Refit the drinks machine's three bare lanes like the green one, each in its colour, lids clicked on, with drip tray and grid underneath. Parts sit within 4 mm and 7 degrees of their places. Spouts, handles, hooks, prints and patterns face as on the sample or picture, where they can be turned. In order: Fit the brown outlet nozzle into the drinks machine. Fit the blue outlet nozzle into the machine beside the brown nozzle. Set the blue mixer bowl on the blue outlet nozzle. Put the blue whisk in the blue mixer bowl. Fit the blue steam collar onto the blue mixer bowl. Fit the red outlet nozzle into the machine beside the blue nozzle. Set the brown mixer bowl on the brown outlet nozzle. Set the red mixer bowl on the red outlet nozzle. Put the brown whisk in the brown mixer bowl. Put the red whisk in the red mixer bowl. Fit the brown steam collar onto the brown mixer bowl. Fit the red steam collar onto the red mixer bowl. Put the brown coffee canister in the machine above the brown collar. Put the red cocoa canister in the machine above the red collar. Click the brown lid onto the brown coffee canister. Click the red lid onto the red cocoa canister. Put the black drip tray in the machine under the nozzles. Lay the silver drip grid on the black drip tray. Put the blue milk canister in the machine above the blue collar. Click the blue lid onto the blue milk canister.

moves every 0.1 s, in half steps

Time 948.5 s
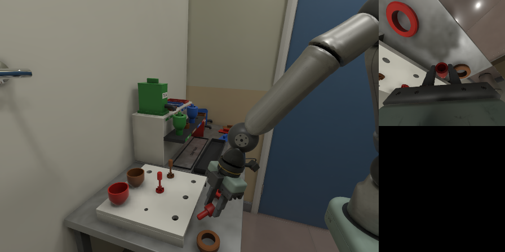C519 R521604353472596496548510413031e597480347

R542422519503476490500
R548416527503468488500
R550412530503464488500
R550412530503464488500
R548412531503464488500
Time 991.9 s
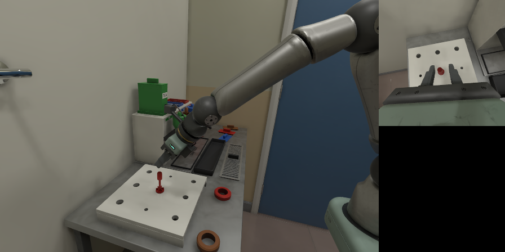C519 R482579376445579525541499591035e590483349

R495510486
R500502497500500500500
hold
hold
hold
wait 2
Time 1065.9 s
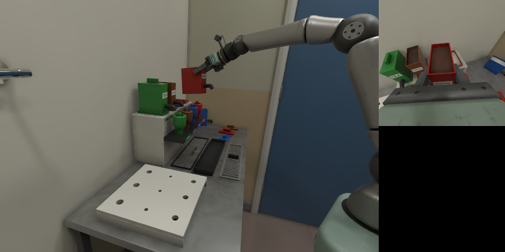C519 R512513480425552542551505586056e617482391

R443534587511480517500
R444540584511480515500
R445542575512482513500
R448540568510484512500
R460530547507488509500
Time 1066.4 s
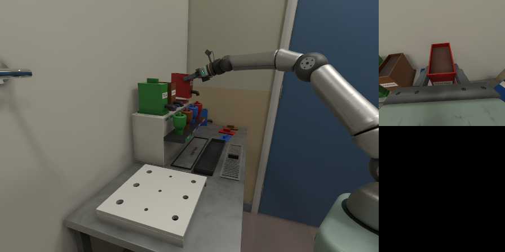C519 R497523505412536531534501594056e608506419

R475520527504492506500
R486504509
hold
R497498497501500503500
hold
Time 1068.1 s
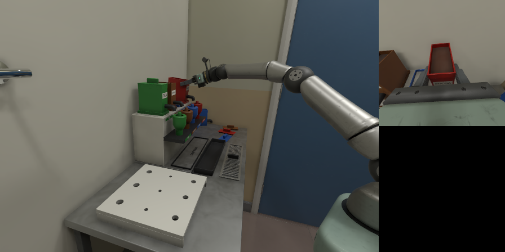C519 R493530509410532529531500595056e605514424

R493504502497500492500
R490504505497500490500
R490504503497500490500
R493502502498500495500
hold
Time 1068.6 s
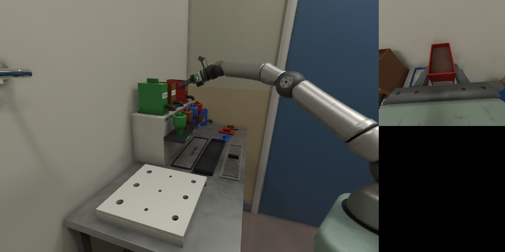C519 R491531510413541528530500595056e598520423

hold
hold
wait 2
R498502499500500500520
hold
hold
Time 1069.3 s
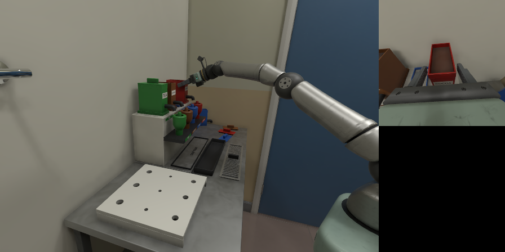C519 R491531510413541528531500595076e597520423

R501500503
hold
hold
hold
R503488499
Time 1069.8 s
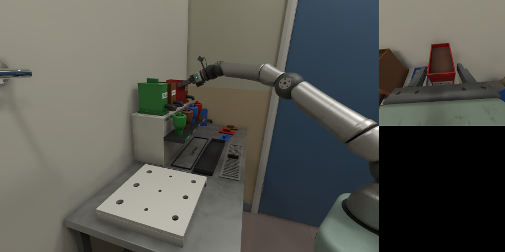C519 R491531510413541528531500595076e598520423

R510472497
R522452493
R537440493496502499486
R562450494493506495500
R583472496491508495500
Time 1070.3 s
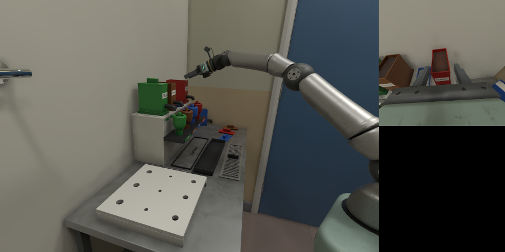C519 R502519509415544529533503594062e603512421

R591500507493508497500
R586528522496510499500
R574554535502508501500
R568566541506506502500
R563574548506506502500
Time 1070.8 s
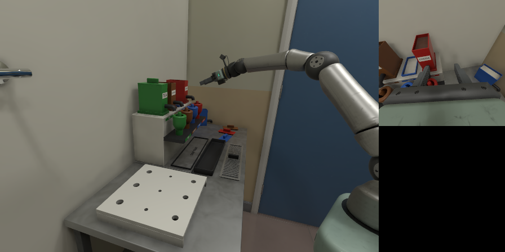C519 R524531517417543535540503591062e621501420

R561572547507506503500
R560570545507508505500
R562572545507508505500
R561572547507506503500
R563572548507506503500
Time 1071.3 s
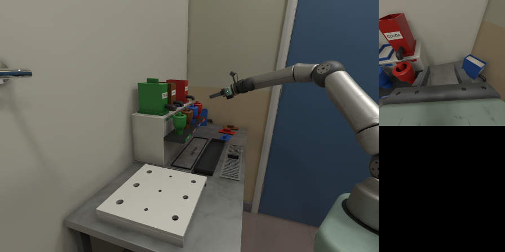C519 R539548528418538543546498589062e635508428

R561572547506508502500
R561570547504508501500
R561572547504508501500
R564570550502510501500
R564570550498512499500
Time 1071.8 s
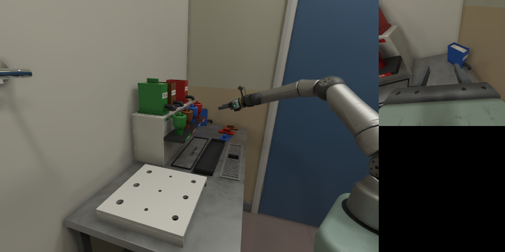C519 R558570543422535551554496584062e647522437

R562568552498514499500
R565570553497514497500
R567570554493514495500
R563568554491516495500
R565566555491518495500
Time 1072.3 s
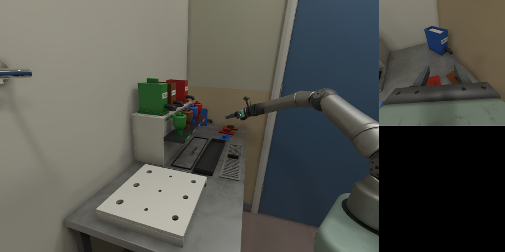C519 R574587556430540559564498577062e648535442

R562560552490518492500
R555554547490516492500
R538540534493512495500
R526526523494508498500
R511510511
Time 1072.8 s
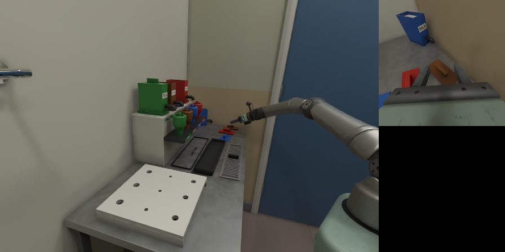C519 R586600567440548563572500569062e642546445

R503502503
R502498501500502500500
hold
hold
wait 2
R497510503
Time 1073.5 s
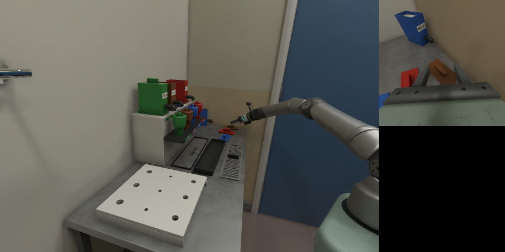C519 R587600567440549564573500568062e642546445

R491520507
R485532511
R483538515
R486534514
R489524511
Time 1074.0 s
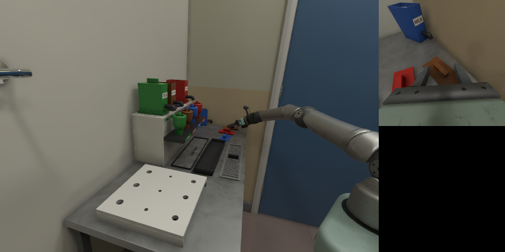C519 R583608570440549564573501568062e636557447

R496510505
R497506501
hold
hold
R500500500500500500460
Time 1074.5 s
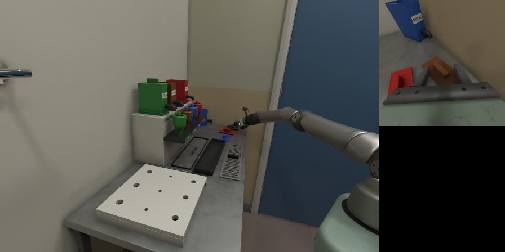C519 R583610571440549564573500568062e635561447

R500500500500500500460
R500500500500500500460
R500500500500500500470
hold
hold
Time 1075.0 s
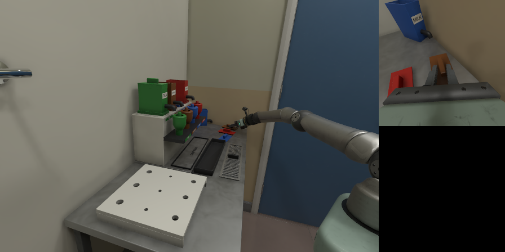C519 R583610571440548564573500568022e635561447

hold
hold
hold
hold
R500486500
R497468497
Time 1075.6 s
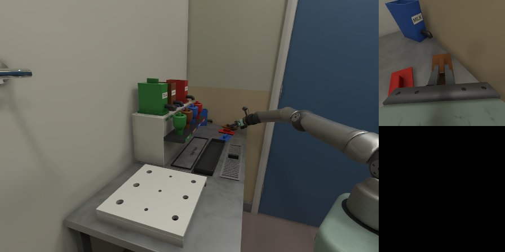C519 R583609571440549564573500568013e635560447

R483448478498496499500
R464434460494490498500
R451428445493488497500e491400479
R443432435491486496500
R439432431491484496500
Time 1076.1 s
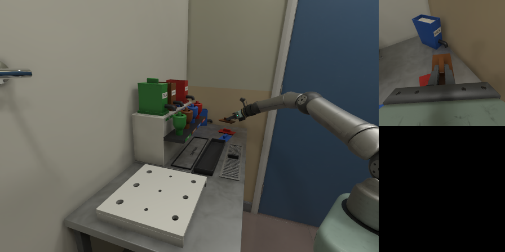C519 R572592559436553556567503574013e634537443

R440432432492484499500
R440432434494486500500
R440430434496488500500
R441428437497488501500
R443424437500490504500
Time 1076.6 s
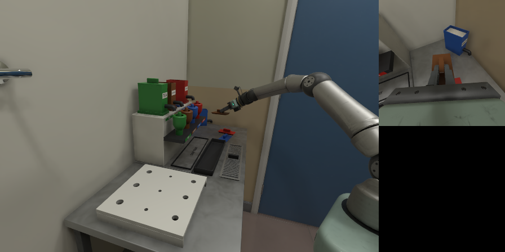C519 R556573541430555545558506582013e631518434

R440424438502492507500
R442424439503494508500
R443422442505496508500
R445420442507496509500
R445420442509496510500
